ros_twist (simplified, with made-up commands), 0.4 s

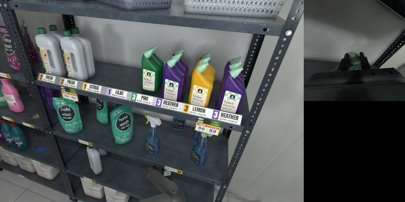R 747 -153 204, 93 -29 -21, -18 -87 45, 30. Base. Camera -145 -289 1240, 80 26 -54, 33 -94 3

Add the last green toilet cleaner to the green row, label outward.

twist: {linear: {x: -0.036, y: -0.036, z: 0.006}, angular: {x: 0.00, y: 0.01, z: 0.38}}
gripper: {position: 0.020}
cmd_vel: {linear: {x: 0.000, y: 0.000}, angular: {z: 0.000}}
